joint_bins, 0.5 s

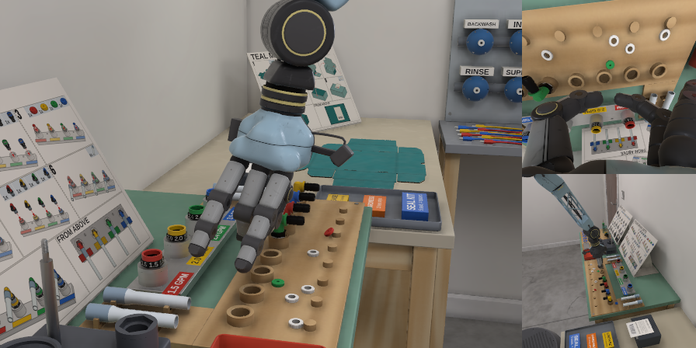R joints 13 43 7 109 -10 18 -59, 734 -77 64, 18 1 -98, 49 86 10, 17, tips 0 -22 158, 30 123 158, 0 18 160, -30 124 158. Torso joints 602. Camera 844 692 375, -14 -95 -28, -99 15 0

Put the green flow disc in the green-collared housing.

118 134 121 141 128 104 138 28 128 128 128 128 129 127 128 128 128 128 128 128 128
